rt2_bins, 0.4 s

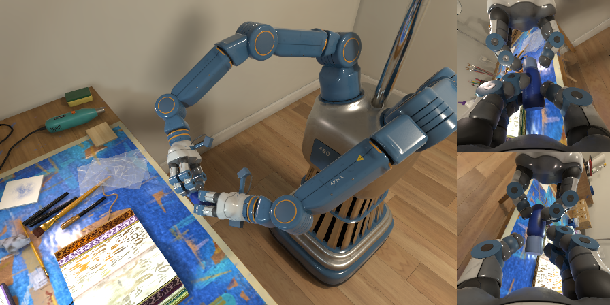R 691 -87 115, 29 83 -48, 67 18 72, 29, tips 0 -26 116, 15 26 118, -15 26 118. L 688 -21 110, 38 -85 -37, -73 -3 -69, 17, tips 0 20 115, 16 -14 115, -17 -24 118. Camera 900 357 718, -42 -56 -71, -78 62 -3

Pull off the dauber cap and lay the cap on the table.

0 128 129 128 128 128 128 227 128 130 127 128 124 127 128 127 127 128 128 128 128 128 128 252 128 128 128 127 128 128 129 128 127
